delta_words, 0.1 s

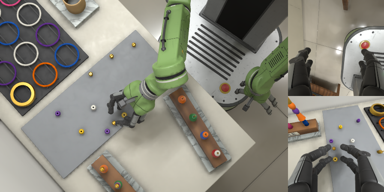R -75 1306 136, -54 77 -34, -52 0 85, 22, tips 18 -19 147, 18 19 147, -18 19 147, -18 -19 147. L 427 1753 245, 18 98 -11, -79 20 57, 126, tips 18 74 147, 18 -74 147, -18 -74 147, -18 74 147. Base. Camera 2146, 0 99 14, 100 0 0

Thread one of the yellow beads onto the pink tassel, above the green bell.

R right 1 down 9 near 2 open 1t500500500i500500500m500500500r500499500 L right 0 B500500500
